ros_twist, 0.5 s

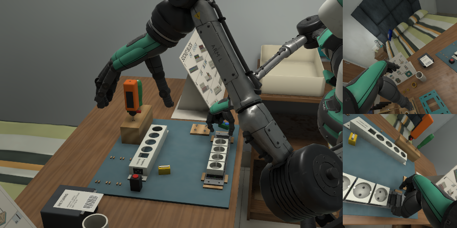R 392 -303 69, -8 -8 -99, 95 -30 -5, 35, tips 15 12 124, 15 81 125, 6 44 74, -10 41 66, -21 39 59. L 496 299 462, 0 -1 -100, -100 0 0, 96, tips 15 12 123, 21 -106 124, 4 -106 125, -13 -107 122, -28 -104 102. Base. Camera 287 948 775, 20 -87 -45, -98 -20 -3

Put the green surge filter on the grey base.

right_twist: {linear: {x: 0.002, y: -0.206, z: -0.023}, angular: {x: 0.11, y: -0.13, z: -0.31}}
right_gripper: {position: 0.036}
right_thumb: {thumb_x: 0.002, thumb_y: 0.000, thumb_z: 0.000}
right_index: {index_x: 0.000, index_y: 0.000, index_z: 0.000}
right_middle: {middle_x: 0.000, middle_y: 0.000, middle_z: 0.000}
right_ring: {ring_x: 0.000, ring_y: 0.000, ring_z: 0.000}
right_little: {little_x: 0.000, little_y: 0.000, little_z: 0.000}
left_twist: {linear: {x: 0.000, y: 0.000, z: 0.000}, angular: {x: 0.00, y: 0.00, z: 0.00}}
left_gripper: {position: 0.096}
left_thumb: {thumb_x: 0.000, thumb_y: 0.000, thumb_z: 0.000}
left_index: {index_x: 0.000, index_y: 0.000, index_z: 0.000}
left_middle: {middle_x: 0.000, middle_y: 0.000, middle_z: 0.000}
left_ring: {ring_x: 0.000, ring_y: 0.000, ring_z: 0.000}
left_little: {little_x: 0.000, little_y: 0.000, little_z: 0.000}
cmd_vel: {linear: {x: 0.000, y: 0.000}, angular: {z: 0.000}}
